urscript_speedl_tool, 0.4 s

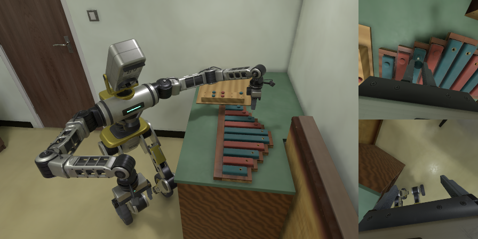R -212 753 502, 0 100 0, -79 0 -61, 110. L 361 749 1094, -1 100 0, -15 0 -99, 20. Base. Camera 1652, -4 60 80, 100 7 0

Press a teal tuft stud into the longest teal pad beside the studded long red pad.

speedl(in_tool([0.000, 0.000, 0.000, 0.00, 0.00, 0.00]), a=5) # right
rq_move(0) # right
speedl(in_tool([0.076, 0.192, 0.001, 0.00, 0.01, -0.04]), a=5) # left
rq_move(255) # left
set_base([0.000, 0.000, 0.000])
